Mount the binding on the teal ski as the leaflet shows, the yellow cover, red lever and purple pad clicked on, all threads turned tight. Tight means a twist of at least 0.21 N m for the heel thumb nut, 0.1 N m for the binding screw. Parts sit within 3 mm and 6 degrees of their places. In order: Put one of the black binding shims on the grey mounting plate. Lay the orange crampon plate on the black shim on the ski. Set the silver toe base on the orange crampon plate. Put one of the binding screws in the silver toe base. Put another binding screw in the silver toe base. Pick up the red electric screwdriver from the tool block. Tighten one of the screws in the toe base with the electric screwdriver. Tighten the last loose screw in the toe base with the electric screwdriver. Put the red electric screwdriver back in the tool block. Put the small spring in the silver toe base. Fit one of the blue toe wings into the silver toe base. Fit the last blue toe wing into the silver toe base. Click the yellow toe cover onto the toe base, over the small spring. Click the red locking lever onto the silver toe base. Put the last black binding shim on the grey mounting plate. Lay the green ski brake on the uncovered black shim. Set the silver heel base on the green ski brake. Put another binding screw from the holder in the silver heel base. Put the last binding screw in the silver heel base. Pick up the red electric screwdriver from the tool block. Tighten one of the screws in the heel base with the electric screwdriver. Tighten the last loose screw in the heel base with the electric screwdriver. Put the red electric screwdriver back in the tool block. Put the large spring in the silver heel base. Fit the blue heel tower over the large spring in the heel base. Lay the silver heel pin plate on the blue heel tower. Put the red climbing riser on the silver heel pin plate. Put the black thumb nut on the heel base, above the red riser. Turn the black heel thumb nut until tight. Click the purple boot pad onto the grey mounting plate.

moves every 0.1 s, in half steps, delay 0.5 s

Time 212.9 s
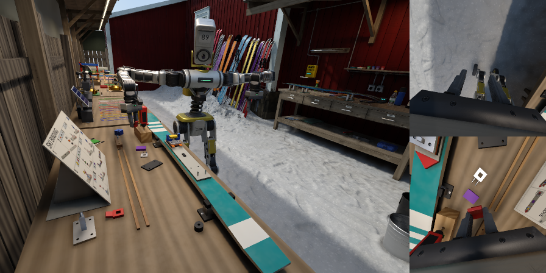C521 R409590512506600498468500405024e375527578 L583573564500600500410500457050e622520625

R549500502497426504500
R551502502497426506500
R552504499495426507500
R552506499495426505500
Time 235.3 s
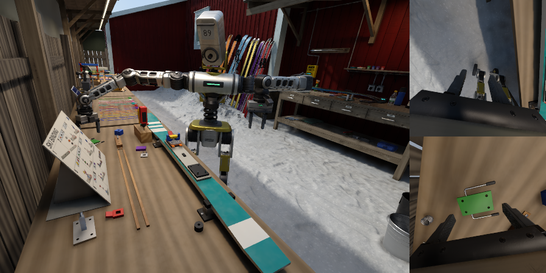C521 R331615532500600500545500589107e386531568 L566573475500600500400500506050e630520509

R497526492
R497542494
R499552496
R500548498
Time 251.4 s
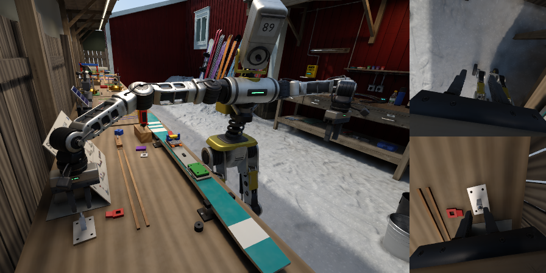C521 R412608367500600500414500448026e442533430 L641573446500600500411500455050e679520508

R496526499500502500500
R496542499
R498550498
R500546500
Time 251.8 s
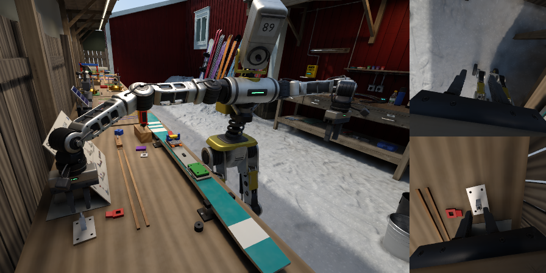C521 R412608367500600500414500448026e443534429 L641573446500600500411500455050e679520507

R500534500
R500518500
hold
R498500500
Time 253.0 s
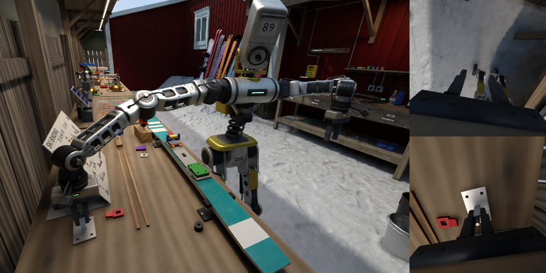C521 R411620366500600500414500449013e447540424 L641573446500600500411500455050e679520507

R525468507500496500500
R550456512500492500500
R573454519500490500500
R594458522500486498500
R612462526500484498500e476476549 Le500498500
R623464529502482498500e483486540
R629466530502480498500e489492528
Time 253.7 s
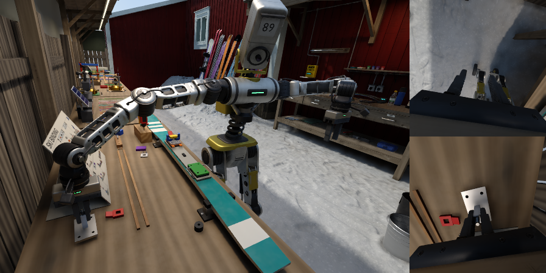C521 R415616367500600500415500447013e442534430 L641573446500600500411500455050e679520507

R631470532502478500500
R633470531500478500500
R631472532502478498500
R631474532502478498500
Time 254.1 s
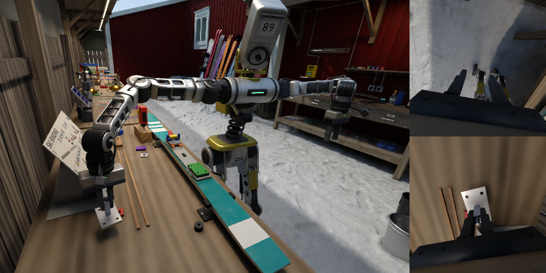C521 R435607372500600499421499439013e437527441 L641573446500600500411500455050e679520507

R631476532502476498500
R631476532502476500500
R631478532500478500500
R631478530500480500500
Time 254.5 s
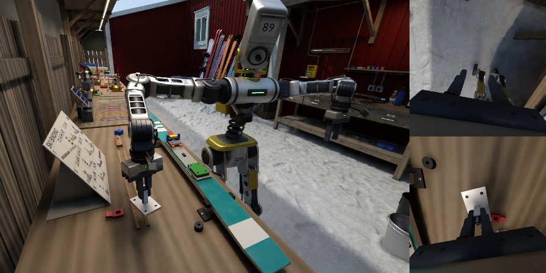C521 R463600378499600499432499427013e436527442 L641573446500600500411500455050e679520507

R631478530502480498500
R631480530502480498500e562526417
R629482532500480500500e576524416
R621482529500482500500e587518420
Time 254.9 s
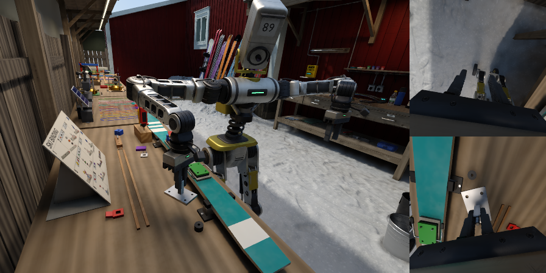C521 R487596384500600500443500418013e439529436 L641573446500600500411500455050e679520507

R606486527500486500500
R583490520500490498500
R554494513500492498500
R529496506
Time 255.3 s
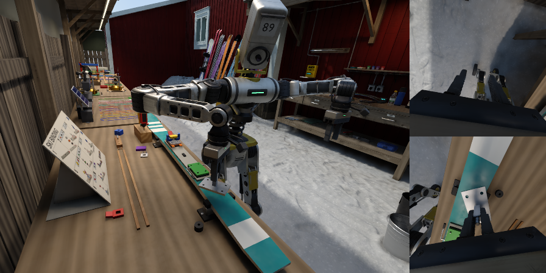C521 R519591391500600500458500409013e454536415 L641573446500600500411500455050e679520507

R512498502
hold
hold
hold
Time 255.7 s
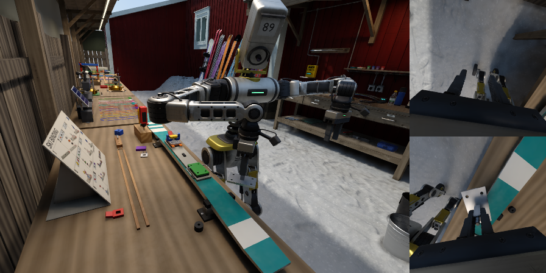C521 R538588395500600500466500406013e467539405 L642573446500600500411500455050e679520507

hold
hold
R498500500
hold
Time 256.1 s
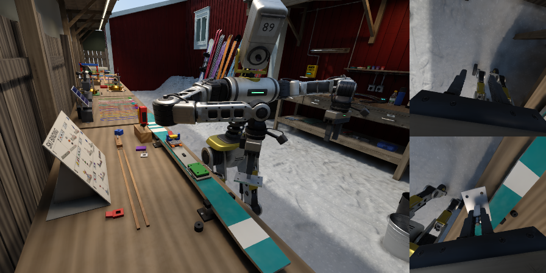C521 R542588396500600500468500405013e470539403 L641573446500600500411500455050e679520507

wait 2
B498500500
B489500500
B475500500
B462500500
B451500500
B443500500
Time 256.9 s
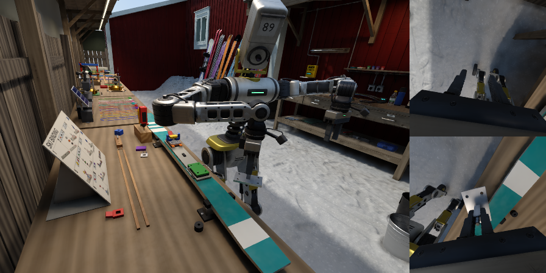C521 R542588396500600500468500405013e470539403 L641573446500600500411500455050e679520508

B438500500
B437500500
B440500500
B445500499
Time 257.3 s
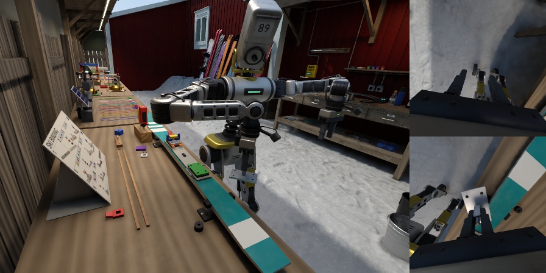C521 R538588404500600500468500405013e466539411 L637573454500600500411500455050e675520516

B453500499
B463500500
B476500500
B490500500
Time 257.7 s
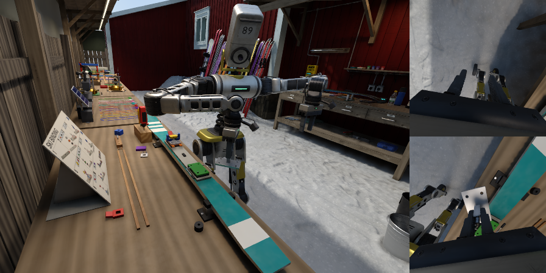C521 R526588428500600500468500405013e455539434 L626573477500600500411500455050e663520539

B499500495
B502500485
B501500473
R496498501 B500500462
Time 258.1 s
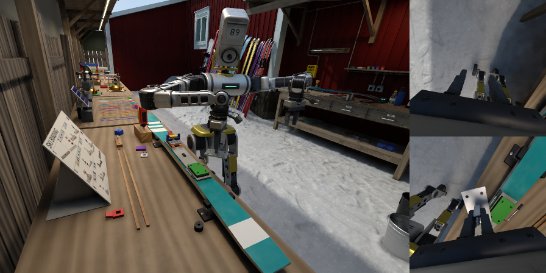C521 R517588447500600500468500405013e445539453 L616573496501600500411500455050e654520557

L498500498 B499500451
B499500442
B499500434
R498500502 B500500428
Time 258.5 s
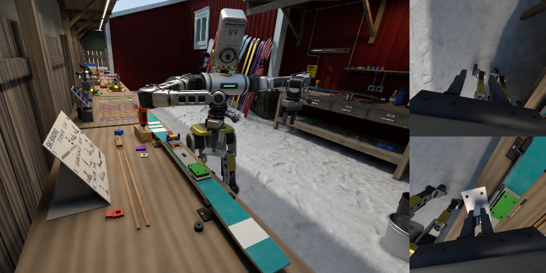C521 R514588448500600500466500406013e442539457 L615573496500600500410500457050e653520557

B500500424
B500500422
B500500421
R500498500 B500500421
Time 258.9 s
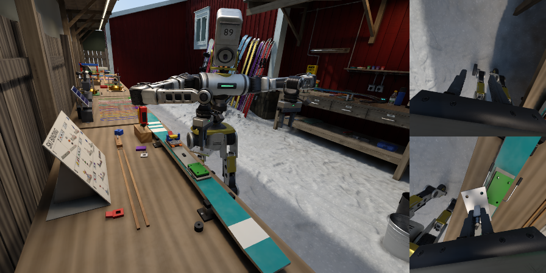C521 R496588452500600500451500413013e425539474 L603573482500600500404500472050e651520533

B500500424
B500500429
B500500436
B500500444
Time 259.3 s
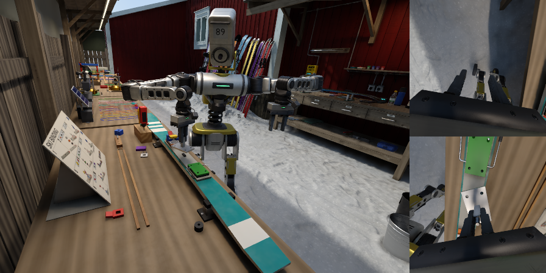C521 R473588461500600500433500426013e408539500 L584573466500600500400500494050e642520504

B500500453
B500500464
R502500500 B500500475
L502500500 B500500487
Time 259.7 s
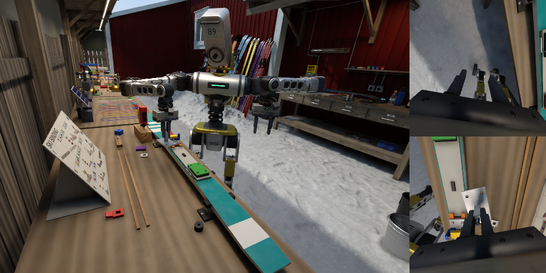C521 R455588473500600500419500441013e401539520 L565573456500600500401500514050e632520485

R502498498
R502498498 L502500502
hold
hold
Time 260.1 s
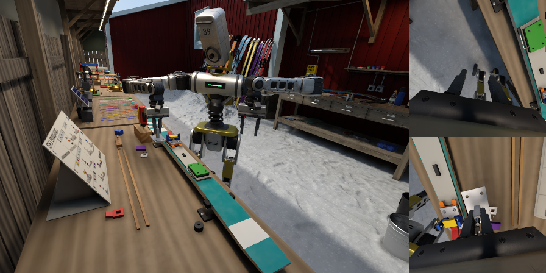C521 R443588485500600500411500454013e397539540 L550573451500600500404500529050e619520469

hold
R509496493
R522494481
R545496460
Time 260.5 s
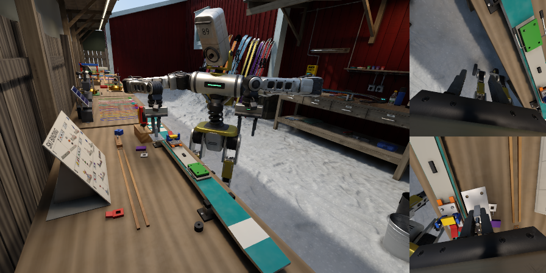C521 R443588485500600500411500455013e397539541 L549573451500600500405500531050e619520468

R565500441
R583506425
R596512417
R602514412
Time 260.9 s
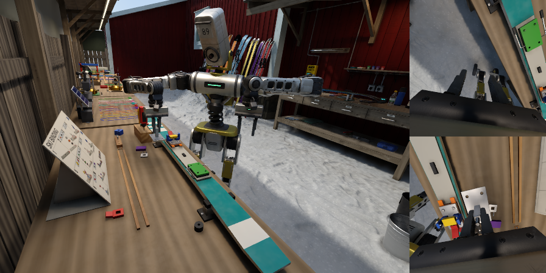C521 R445588484500600500411500455013e398540538 L549573451500600500405500531050e619520468

R601514410
R601514410
R600516413498500500500
R589514420
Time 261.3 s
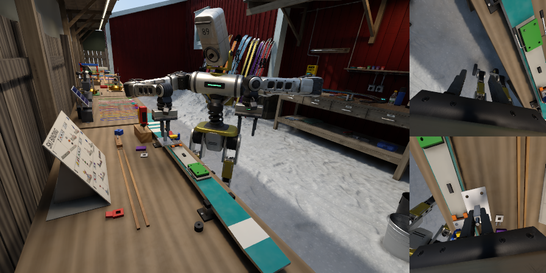C521 R459588471500600500411500455013e405541523 L549573451500600500405500531050e618520468

R576510432
R552506453
R532504470
hold
